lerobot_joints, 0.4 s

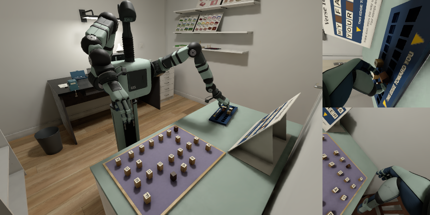R joints 165 -13 -38 115 -39 -18 -2, 483 -291 303, 0 0 -100, 100 0 0, 81, tips 13 -10 103, 18 89 104, 3 90 105, -11 90 102. L joints 125 15 -30 104 -2 23 -21, 478 519 46, -10 47 -88, -98 -19 1, 16, tips 13 -20 104, 13 -59 105, 5 -37 62, -8 -34 56. Torso joints 692. Base. Camera 924 -498 561, -67 59 -45, 66 75 -1
{"right_j1.pos": 164.6, "right_j2.pos": -13.4, "right_j3.pos": -37.7, "right_j4.pos": 114.7, "right_j5.pos": -39.0, "right_j6.pos": -18.3, "right_j7.pos": -2.2, "right_grip.pos": 100, "right_thumb_x.pos": 12.5, "right_thumb_y.pos": -10.3, "right_thumb_z.pos": 103.3, "right_index_x.pos": 17.8, "right_index_y.pos": 89.0, "right_index_z.pos": 104.3, "right_middle_x.pos": 3.3, "right_middle_y.pos": 89.6, "right_middle_z.pos": 105.3, "right_ring_x.pos": -10.5, "right_ring_y.pos": 89.9, "right_ring_z.pos": 102.2, "left_j1.pos": 124.6, "left_j2.pos": 14.6, "left_j3.pos": -29.9, "left_j4.pos": 104.4, "left_j5.pos": -2.0, "left_j6.pos": 23.0, "left_j7.pos": -21.2, "left_grip.pos": 20, "left_thumb_x.pos": 12.6, "left_thumb_y.pos": -19.6, "left_thumb_z.pos": 103.9, "left_index_x.pos": 12.8, "left_index_y.pos": -59.3, "left_index_z.pos": 105.0, "left_middle_x.pos": 5.3, "left_middle_y.pos": -37.0, "left_middle_z.pos": 61.7, "left_ring_x.pos": -8.2, "left_ring_y.pos": -34.0, "left_ring_z.pos": 55.5, "t1.pos": 691.9, "forward.pos": 0.0, "left.pos": 0.0, "turn_left.pos": 0.0}

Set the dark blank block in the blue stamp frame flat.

{"right_j1.pos": 164.7, "right_j2.pos": -13.4, "right_j3.pos": -37.8, "right_j4.pos": 114.7, "right_j5.pos": -39.0, "right_j6.pos": -18.3, "right_j7.pos": -2.3, "right_grip.pos": 100, "right_thumb_x.pos": 12.5, "right_thumb_y.pos": -10.3, "right_thumb_z.pos": 103.3, "right_index_x.pos": 17.8, "right_index_y.pos": 89.0, "right_index_z.pos": 104.3, "right_middle_x.pos": 3.3, "right_middle_y.pos": 89.6, "right_middle_z.pos": 105.3, "right_ring_x.pos": -10.6, "right_ring_y.pos": 89.9, "right_ring_z.pos": 102.2, "left_j1.pos": 122.9, "left_j2.pos": 15.1, "left_j3.pos": -29.2, "left_j4.pos": 103.8, "left_j5.pos": -1.7, "left_j6.pos": 24.1, "left_j7.pos": -20.8, "left_grip.pos": 17, "left_thumb_x.pos": 12.5, "left_thumb_y.pos": -21.0, "left_thumb_z.pos": 104.0, "left_index_x.pos": 12.8, "left_index_y.pos": -57.8, "left_index_z.pos": 105.0, "left_middle_x.pos": 5.3, "left_middle_y.pos": -37.0, "left_middle_z.pos": 61.0, "left_ring_x.pos": -8.2, "left_ring_y.pos": -34.0, "left_ring_z.pos": 55.1, "t1.pos": 691.9, "forward.pos": 0.0, "left.pos": 0.0, "turn_left.pos": 0.0}
